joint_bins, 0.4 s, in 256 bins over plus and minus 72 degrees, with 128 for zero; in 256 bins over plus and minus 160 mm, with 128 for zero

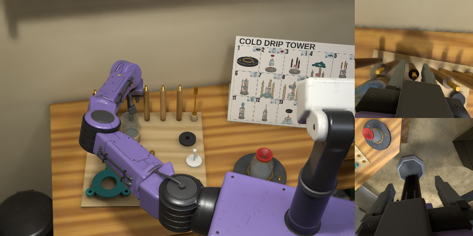R joints 146 42 69 122 101 104 -142, 342 -109 409, 0 0 -100, 0 -100 0, 94. L joints 85 64 74 61 -74 -55 32, 620 574 114, 40 13 -91, 31 -95 0, 39. Torso joints 813. Base. Camera -529 100 1377, 65 17 -74, 28 -96 2

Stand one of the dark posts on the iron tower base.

128 128 128 128 128 128 128 255 128 128 128 128 128 128 128 33 128 128 128 128
